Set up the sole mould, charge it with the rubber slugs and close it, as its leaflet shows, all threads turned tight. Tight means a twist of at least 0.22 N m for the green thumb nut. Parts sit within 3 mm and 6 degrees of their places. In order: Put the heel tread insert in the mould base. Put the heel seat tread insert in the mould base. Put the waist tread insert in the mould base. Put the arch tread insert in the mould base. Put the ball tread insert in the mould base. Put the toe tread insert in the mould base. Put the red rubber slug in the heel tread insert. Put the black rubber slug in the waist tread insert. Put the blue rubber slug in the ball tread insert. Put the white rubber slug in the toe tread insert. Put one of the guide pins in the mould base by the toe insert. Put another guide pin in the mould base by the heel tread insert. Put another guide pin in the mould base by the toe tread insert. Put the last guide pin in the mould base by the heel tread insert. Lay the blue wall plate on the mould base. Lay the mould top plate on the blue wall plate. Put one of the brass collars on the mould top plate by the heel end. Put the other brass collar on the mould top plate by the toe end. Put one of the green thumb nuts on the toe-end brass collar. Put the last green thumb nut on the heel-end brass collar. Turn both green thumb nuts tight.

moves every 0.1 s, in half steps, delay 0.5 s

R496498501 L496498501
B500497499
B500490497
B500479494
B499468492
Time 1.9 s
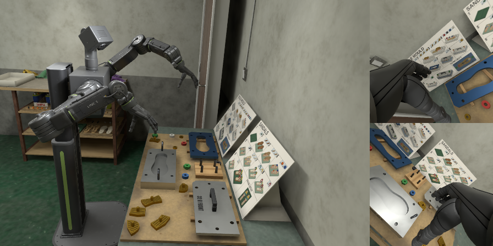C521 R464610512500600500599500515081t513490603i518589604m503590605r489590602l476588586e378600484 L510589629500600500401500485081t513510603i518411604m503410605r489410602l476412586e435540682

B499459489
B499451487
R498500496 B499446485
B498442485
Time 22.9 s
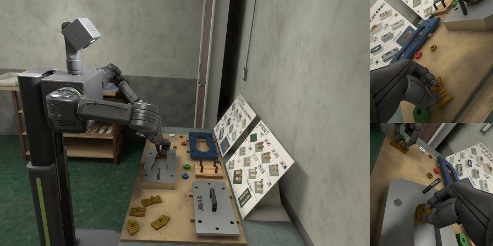C521 R480663562505600504555494583004t512531604i520549605m505546605r491536547l482536543e469583476 L464668623500600500403500524011t512472604i520449605m505449606r492466555l482467550e391584669

Ri500501500m500502500 Lt501490496i498504498m500506498l501500498
Ri500499500 Lt501493497i499503498m500503498r500500497
Lt501492498i499504499m500504499l501500498
Lt501493498r500500498
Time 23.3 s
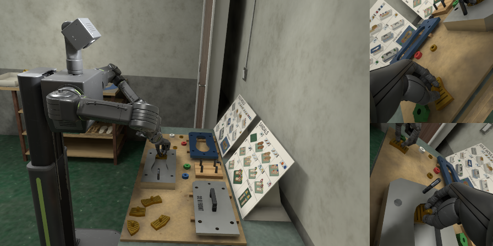C521 R480663562505600504555494583010t512528605i520552605m505550605r491536547l482536543e469583476 L464668623500600500403500524007t512470605i521451606m505449605r492466555l482467550e391584669

Lr500500498l500500498
hold
Lr500500498l500500498
hold
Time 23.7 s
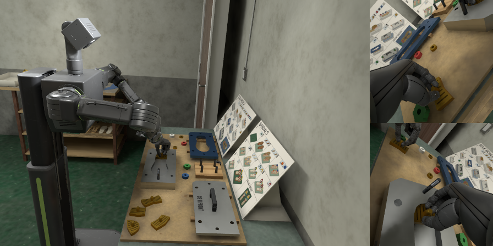C521 R480663562505600504555494583014t512526604i520553605m505552605r491536547l482536543e469583476 L464668623500600500403500524005t513469604i520451605m505451605r492466553l483467548e391585669

hold
R496476496 L504476490500498500500r500499498l500499499
R496450486500502500500 L513452476
R493420460500506502500m500501500r500500501l500499501e491426466 L527420451500494500500
R490408430500512502500r500498505l500498504 L540400425500492500500
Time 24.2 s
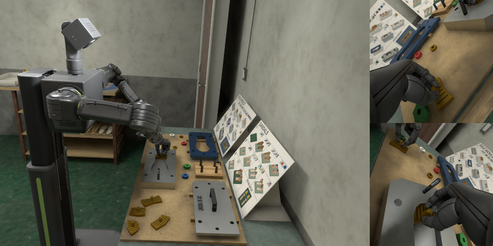C521 R480663562505600504555494583014t512526604i520553605m505552605r491536547l482536543e469583476 L464668623500600500403501524005t513469604i520451605m505452605r492467550l482467546e391584669

R486422394498516502500r500499504l501497504 L550394403502488500500t500491497r499499499l500499499
R485446366498518502500l500499503 L553398387502488500500t500490497i499505498m499505497
R481474350498518504500r500498503l500500501e439470367 L553414373502488500500t500489496i499506498m499506497
R479490342498518504500r500498503l500500501e423488358 L549434361500488500500r500499499
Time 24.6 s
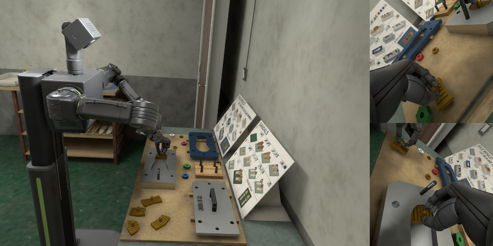C521 R480659562505600504556494583014t512526605i520553605m505552605r491536547l482536543e469580475 L466663622500600499403500523005t513469604i520451605m505452605r492466548l482466544e391584669

R477496341498518504500l501500501e405516354 L543458351500488500500l500500499
R478498341498518504500l501500501e381542345 L537476345500488500500e678496404
R478500339498518502500r500501501l501500501e357562349 L534492339500488500500e671488376
R480504338498518502500l500500501e339558366 L528506341498488500500e657470355
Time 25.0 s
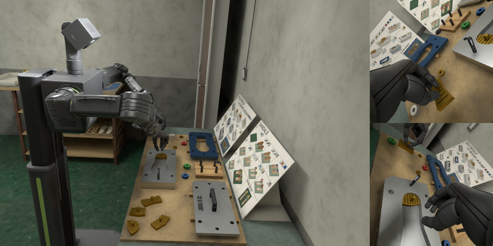C521 R479647545505600503563495578015t512526605i520553605m505553605r491535551l482533547e465569461 L474647606500600500401500517005t512469604i520451605m505452605r491465548l482465543e403582668

R480510338498518502500r500501501l500500501e330552388 L511536356498488498500e636456343
R478516341498516504500l500500501e328544414 L491568382500488498500e610466342
R477526343498518504500l500500501e333542438 L476584417500490498500e579488368
R479534348496518504500 L471580449500492498500e550512405
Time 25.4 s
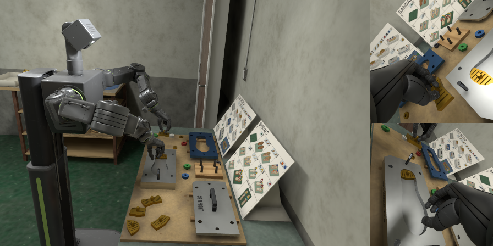C521 R476646519503600503570496571015t512526605i520553605m505553605r491533554l482533548e450570436 L482640583499600501400499510004t512468604i520452605m504452605r491464547l482465543e432579657

R481544350496518502500 L477554475e527514443
R481548358496516502500e386516487 Le513512474
R483546376498516502500l501500501
R484540400498512502500
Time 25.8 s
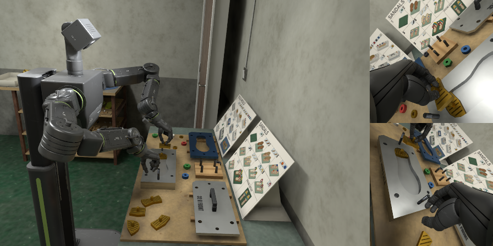C521 R473648492502600502577497564015t512526605i520553605m505553605r492534555l482533549e423579416 L484648559499600501400499503004t512468604i520452605m504452605r491464547l482465543e455574633

R489526436498508500500 L498498502
hold
hold
hold
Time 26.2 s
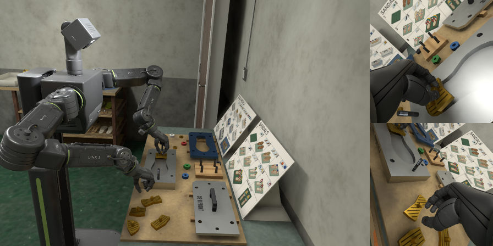C521 R470655468501600501583499556015t512526605i520553605m505553605r492534555l482533549e399584410 L480656554500600501400500500004t512468604i520452605m504452605r491464547l482465543e462575621

hold
Lt500491497
hold
hold
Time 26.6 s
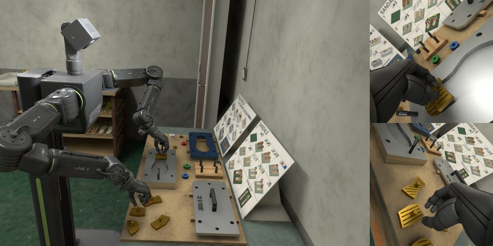C521 R468659457500600500585499552015t512526605i520553605m505553605r492534555l482533550e390585410 L480657554500600500400500500004t512468604i520452605m504452605r491464547l482465543e462576621

R500498506 L498498504
L498498506
hold
hold
hold
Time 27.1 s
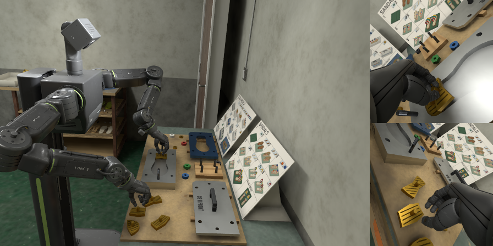C521 R468659457500600500585500552015t512526605i520553605m505553605r492534555l482533550e390585410 L480657554500600500400500500004t512469604i520452605m504452605r491464547l482465543e462576621

hold
L496504500498510494500
L494510498498520490500
L494518498498520490500
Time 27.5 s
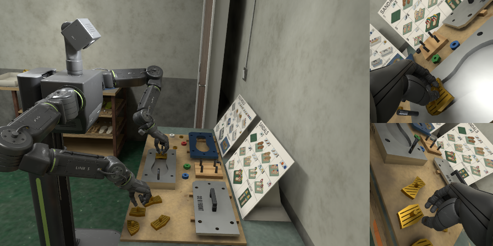C521 R469659457500600500585500552015t512526605i520553605m505553605r492534555l482533550e391585410 L480657555500600500400500500004t512469604i520452605m504452605r491464547l482465543e462576621

R496500504 L496522500
R490514512 L496524504
R484532522 L498522506
R484544522 L498516506
R488546518 L498512506
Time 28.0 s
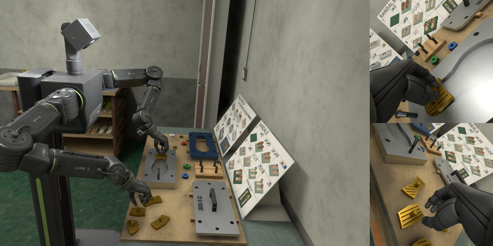C521 R469659457500600500585500552015t512526605i520553605m505553605r492534555l482533550e391585410 L480658554503600500400503506004t512469604i520452605m504452605r491464547l482465543e462576622

R492534510 L498506504
hold
hold
Rt500503500i499498500m501498500 L498502502t500493498i499504499m500504498
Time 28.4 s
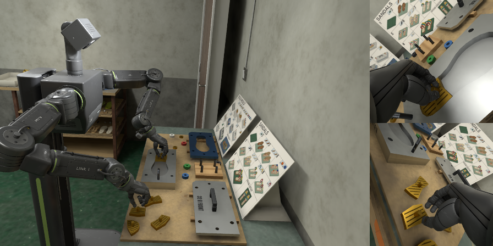C521 R467662459500600500585500552015t512526605i520553605m505553605r492534555l482533550e391585410 L480662555505600500401505510004t512469604i520452605m504452605r491464547l482465543e462580622

Rt500505500i499495500m501496500 Lt500498499i500501499m500502499
Rt500505500 Lt500501500i500499500m500499500
Rt500505500i500495500m500496500 Lt500501500m500499500
Ri500495500m500501500 L498502502t500502500i500498500m500498500
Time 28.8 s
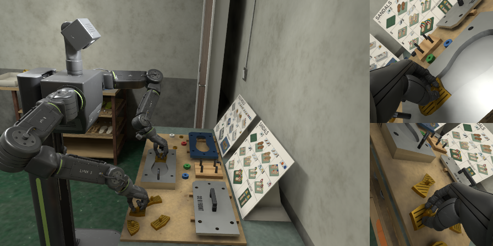C521 R466668461500600500585500552015t512526605i520553605m505553605r492534555l482533550e395585410 L480663555505600499401505510004t512469604i520452605m504452605r491464547l482465543e461581622

Rt500500499i500496500 Lt500502500i500497500m500497500
Rt501506498i500499499m499498499 Lt500503500i500496500m500496500
Rt501510496i499497498m499495498r500500498l500500498 Li500497500
Rt501508498i499498499m500496499 Lt500502500r500502502l500500501
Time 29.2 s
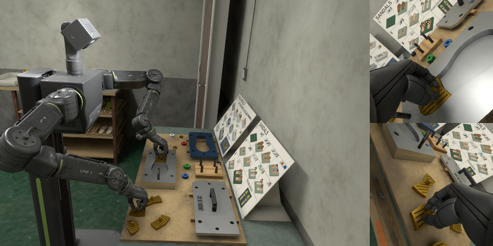C521 R466668461500600500585500552008t512529605i520549605m506551605r492534555l482533550e396585410 L480663555505600499401505510006t512470604i520451605m504452605r491464547l482465543e461581622

Rt501508498i499497499r500500497 Lr500502505l501502504
Rm500496499l501500498 Lt501501500m501499500r500501504l500501503
Ri499496498r500500498 Lr500500503l501501505
Rt501508497r500500498l501500498 Lr500500502
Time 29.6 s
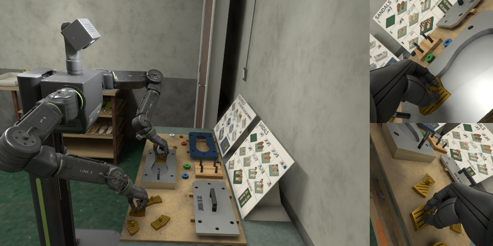C521 R466668461500600500585500552006t512530604i520547606m505551605r492534555l482533550e396585410 L480663555505600499401505510012t512472604i520448605m504448605r491464547l482465543e462581622

Rr500500498l500500498 Lt500501500l501501503
Rt501509497r500500498 Lr500500502
Rm500495498r500500498l500500498 Ll500500501
Rr500501498 Lr500500502l500500501
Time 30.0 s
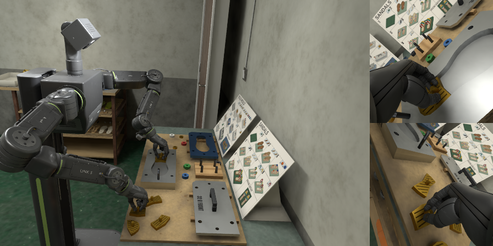C521 R466668461500600500585500552005t512531604i520548605m505550605r492534552l482533547e396585410 L480663555505600499401505510015t512474604i520447605m505447605r492466551l482467546e462581622

R502484504i499495499l500501498 L498488504
R506460508 L500466504500502500500r500500502
R516426516t501510497i499495498r500501499 L506438516500514500500t500503500i500497500m500498500r500500501
R529392529l500501499 L515412534502532502500
R541374551 L531410565502548502500t500504500i500495500m500496500e428432610
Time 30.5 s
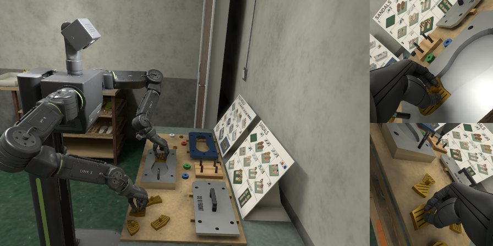C521 R466668461500600500585500552005t512532604i520548605m505550605r492533550l482533545e396585410 L480663555505600499401505510016t513475604i520447605m505446605r492466553l482467549e462581622

R546376579t501511496m500494497r500501499 L546432595502558502500e401460636
R544400609 L557460617502564502500t500504500i500496500m500495500e389494634
R539436635 L565482629502564502500e396506610
R531468647 L567494630502562502500t500505500i500496500m500496500e416504578
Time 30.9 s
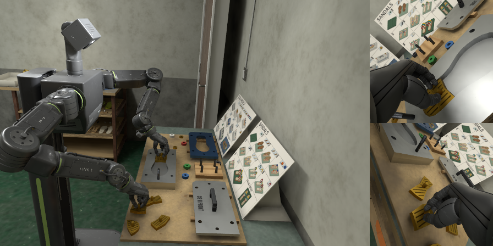C521 R467663461500600500585500552004t512532604i520547605m505550605r492535548l482534543e394585410 L480659555504600499401505512017t513475604i520446605m505446605r492466555l482467550e461578624

R525488647e659484554 L565498621500558500500e441502549
R521496642 L563504617500556498500t500504500i500497500m500497500e457520535
R519502644 L563516615500556498500e475554523
R517508650 L561530615500558500500t500502500i500498500m500498500
